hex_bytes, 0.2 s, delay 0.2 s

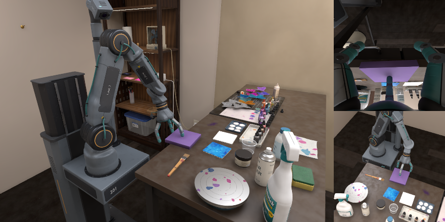R 12 541 962, 28 94 -20, 88 -17 43, 123, tips 0 -68 147, 59 34 147, -61 36 146. Camera 545, -1 39 92, 100 2 0

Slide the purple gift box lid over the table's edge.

7F18017C880080080031A8008008008008008008007FB804
